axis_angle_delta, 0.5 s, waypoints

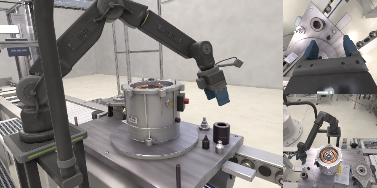R 491 -320 189, 27 -21 -94, -62 -79 0, 72. Camera -174 -612 376, 68 70 -23, 70 -71 -6

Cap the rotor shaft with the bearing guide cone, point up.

position: 0.5 -2.2 -11.0; rotation: -0.38 -0.40 -0.84 3.0
